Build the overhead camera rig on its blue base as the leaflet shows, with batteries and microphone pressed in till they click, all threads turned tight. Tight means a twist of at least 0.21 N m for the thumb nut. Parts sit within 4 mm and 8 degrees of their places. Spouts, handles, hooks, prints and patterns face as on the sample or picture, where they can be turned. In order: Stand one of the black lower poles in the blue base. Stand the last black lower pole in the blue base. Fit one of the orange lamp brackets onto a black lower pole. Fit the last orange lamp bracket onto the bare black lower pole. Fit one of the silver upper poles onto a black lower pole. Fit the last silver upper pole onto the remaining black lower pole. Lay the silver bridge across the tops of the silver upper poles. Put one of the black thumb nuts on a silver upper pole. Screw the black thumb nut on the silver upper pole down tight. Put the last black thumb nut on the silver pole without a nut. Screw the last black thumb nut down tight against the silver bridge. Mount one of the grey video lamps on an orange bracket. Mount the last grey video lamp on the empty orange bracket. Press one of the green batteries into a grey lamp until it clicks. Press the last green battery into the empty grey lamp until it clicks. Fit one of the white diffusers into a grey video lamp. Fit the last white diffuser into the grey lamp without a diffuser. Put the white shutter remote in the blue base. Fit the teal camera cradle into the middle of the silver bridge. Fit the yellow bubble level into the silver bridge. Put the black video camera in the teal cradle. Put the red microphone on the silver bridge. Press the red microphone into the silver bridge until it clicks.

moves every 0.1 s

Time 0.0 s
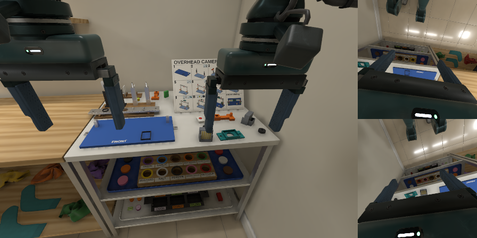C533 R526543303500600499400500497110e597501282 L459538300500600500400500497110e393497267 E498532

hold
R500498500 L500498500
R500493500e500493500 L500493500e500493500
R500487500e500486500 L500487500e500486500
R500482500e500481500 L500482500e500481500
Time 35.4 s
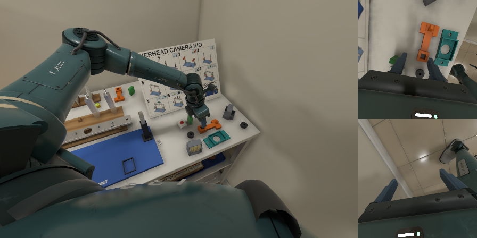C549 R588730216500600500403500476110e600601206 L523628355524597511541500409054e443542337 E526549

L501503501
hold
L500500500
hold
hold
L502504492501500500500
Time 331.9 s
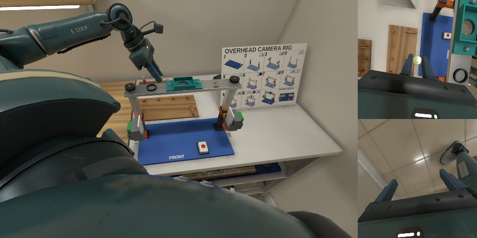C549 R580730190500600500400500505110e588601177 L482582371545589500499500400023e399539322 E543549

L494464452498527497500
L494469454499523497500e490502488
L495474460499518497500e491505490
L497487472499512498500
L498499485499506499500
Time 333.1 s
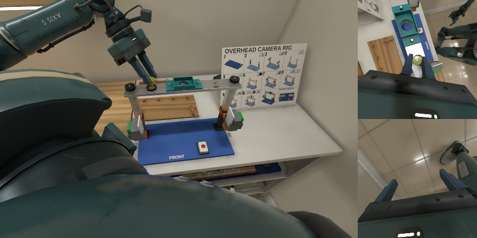C549 R580730190500600500400500505110e588601177 L479569347546587480461500408023e394540314 E543549

L500506495
L499506499
L499507501
L500506501
L500503500
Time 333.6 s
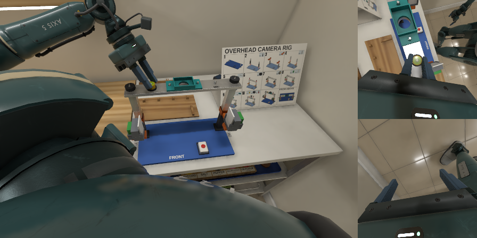C549 R580730190500600500400500505110e588601177 L478572346546586480461500408023e393540313 E543549

hold
hold
L500501500500500500516
hold
hold
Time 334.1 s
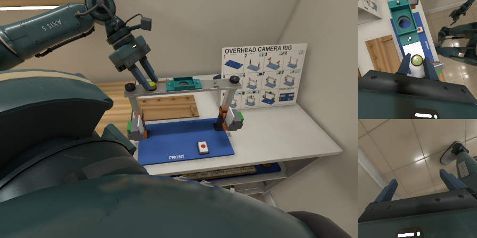C549 R580730190500600500400500505110e588601177 L478572346546586480461500408038e393540313 E543549

hold
hold
hold
L498496501
L494488502
L490482504
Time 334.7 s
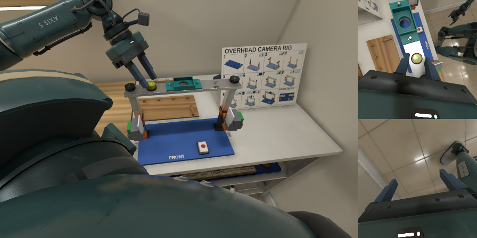C549 R580730190500600500400500505110e588601177 L477569346546586480461500408039e393540312 E543549

L488479505
L493480503
L502484499
L506491498
hold
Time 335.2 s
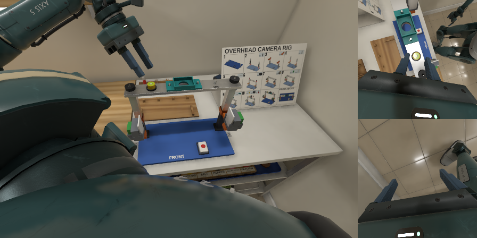C549 R580730190500600500400500505110e588601177 L475561347546586480461500408039e394540314 E543549

hold
L500500500
hold
B503498497
B512493489
L501500500 B524486479
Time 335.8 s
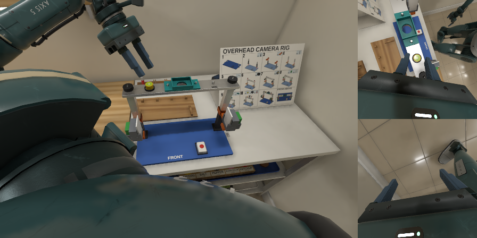C549 R581730190500600500400500505110e589601177 L476561347547586481461500408039e395540315 E543549

B536479468
B544474460
B549470456
B550469455
B547471457
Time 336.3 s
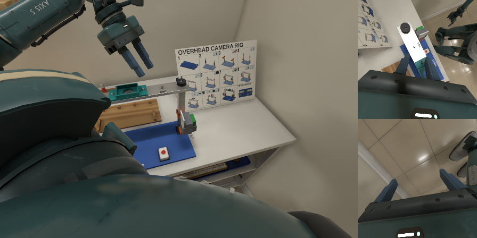C549 R580730190500600500400500506110e588601177 L476561347546586480461500408039e394540314 E543549

B542475461
B533480469
B522486479
B510494491
hold
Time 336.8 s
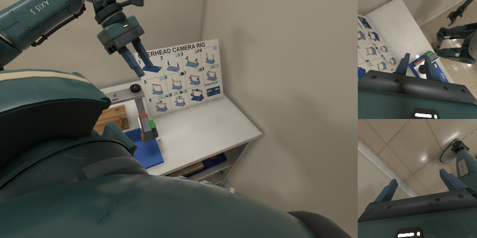C549 R579730190500600500400500505110e587601177 L475561347546587480461500408039e393540314 E543549

hold
hold
hold
hold
hold
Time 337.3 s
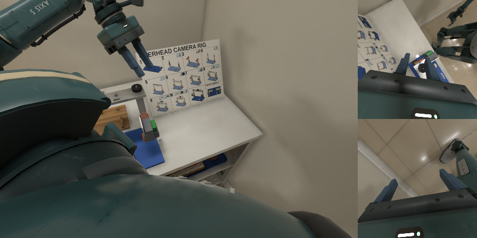C549 R580730190500600500400500505110e588601177 L475561347546586480461500408039e394540314 E543549

L494508505500500500525
L488516512
L480526521
L476533529500498500500
L475535532501490501500
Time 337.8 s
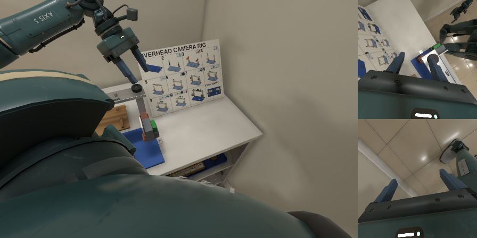C549 R580730190500600500400500505110e588601177 L468571356547586480462500407064e392539311 E543549

L475535533502481503500
L475543535503474504500
L480530531503471502500e493501487
L481523526503471500500
L482523526503471498500
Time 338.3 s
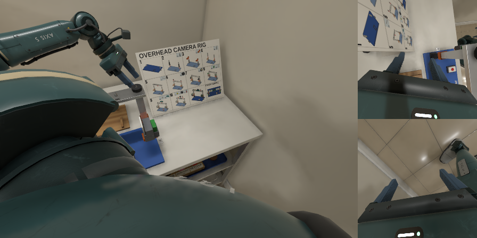C549 R580730190500600500400500505110e588601177 L456588372548588505507502400064e389539306 E543549

L482524526503471497500
L483523526503471496500
L483523527503472495500
L483524529503472493500e500503501
L486525534503474492500
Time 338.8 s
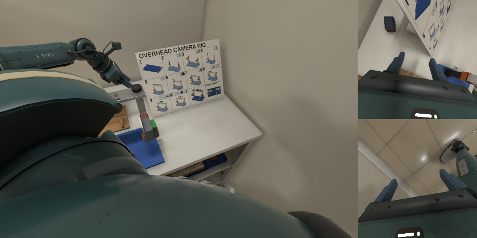C549 R580730190500600500400500505110e588601177 L446601387544583535558503419064e388538303 E543549

L491525539503477492500
L499524546502485494500
L507521551
L513517552
L517513548
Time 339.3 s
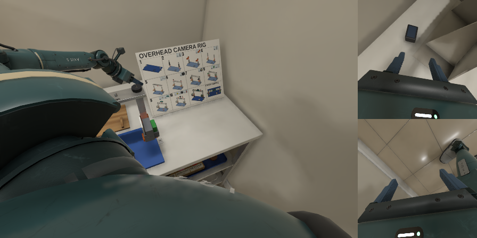C549 R580730190500600500400500505110e588601177 L447614412542578547575499434064e399541321 E543549

L518515538
L517519527
L513518518
L509514511
L505507505
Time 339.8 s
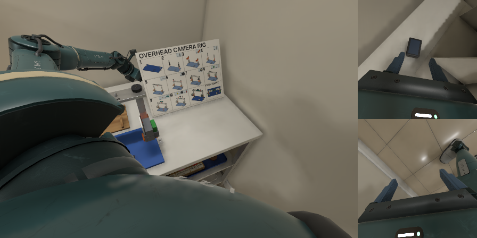C549 R580730190500600500400500505110e588601177 L454622426542578547575500434064e414545335 E543549

L502502501
hold
hold
hold
L500500507
L500501515
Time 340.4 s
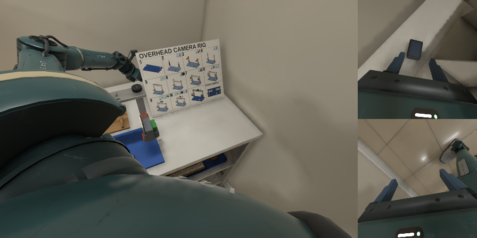C549 R580730190500600500400500505110e588601177 L454623428542578547575500434064e415545336 E543549

L504508517501500501500
L507514514
L508515511500499500500
L507514509
L505510506
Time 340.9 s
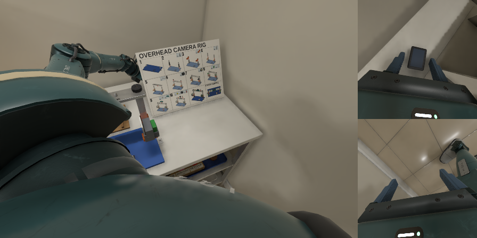C549 R580730190500600500400500505110e588601177 L458629435541578547575500434064e426552342 E543549

L503506504
L502503502
hold
hold
L500500500500500500460
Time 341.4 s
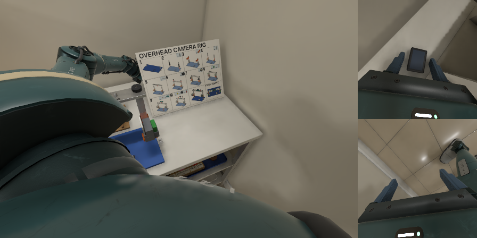C549 R580730190500600500400500505110e588601177 L459631436541578547576500434063e429553343 E543549

L500500500500500500460
L500500500500500500460
L500500500500500500460
L500500500500500500460
L500500500500500500490
L500500500500500500490
L500500500500500500490
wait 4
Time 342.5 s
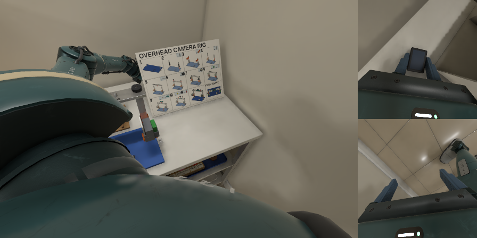C549 R580730190500600500400500505110e588601177 L458631436541578548576500434041e429554343 E543549

L500491500
L500480500
L498470500500501500500
L497462500
L493453502500502500500
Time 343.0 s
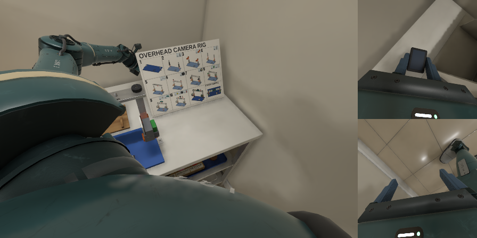C549 R580730190500600500400500505110e588601177 L458619436541578547575500434041e423547341 E543549

L490446503500503500500e487480495
L488443504500504500500
L488442504500505500500
L489441502499505500500
L492441499500505500500
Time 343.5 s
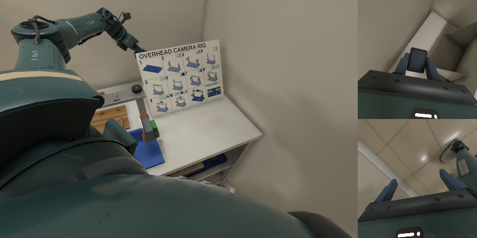C549 R580731190500600500400500505110e588602177 L452588438544578543570500428041e419538339 E543549

L500443491500505500500
L508447481500505500500
L519457469500506500500
L528468459499506500500
L534477454499506500500
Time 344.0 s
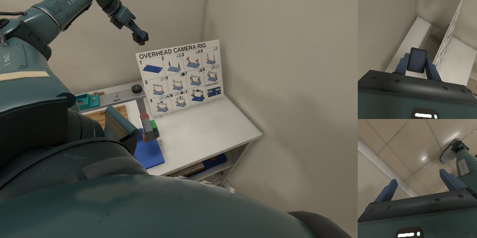C549 R580730190500600500400500505110e588602177 L460561422548579538561500421041e411536333 E543549

L537483453500506499500
L537486452500506499500
L537487451499507500500
L538487451499507500500e495506496
L539487451499507499500e497504498
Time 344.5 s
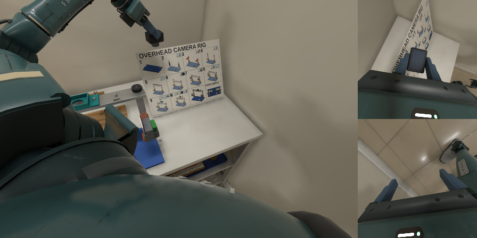C549 R580730190500600500400500505110e588601177 L480552396552579533552500415041e404539327 E543549

L539486451500506499500e499500501
L538486451500506499500e502496503
L538487451499506499500
L538486451499506499500
L538487451499505500500
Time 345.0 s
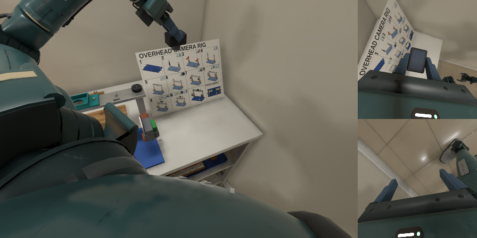C549 R580730190500600500400500505110e588601177 L498545372556578528544500410041e406538329 E543549

L537487453500505500500e514484511
L533488457500504499500e514481509
L528489462500503499500
L521491472500503499500
L514495482499502500500
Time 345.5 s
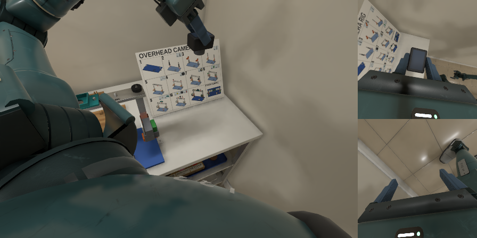C549 R580730190500600500400500505110e588601177 L515539349558578524538500407041e413529334 E543549

L506498492
hold
L500499500
hold
B499500500
B495502500
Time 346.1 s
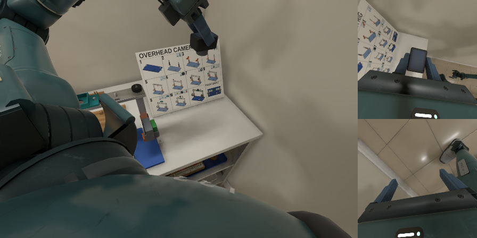C549 R580730190500600500400500505110e588601177 L516538348558578523538499407041e415527335 E543549

B488505500
B480509500
B472513499
B464516499
B457518499
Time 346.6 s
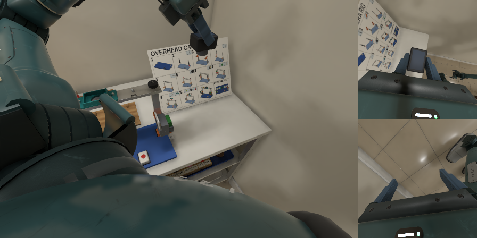C549 R580730190500600500400500505110e590601178 L516539348558578523538499407041e417527336 E543549

B452521499
B447523499
B443525499
B440526499
B438527499
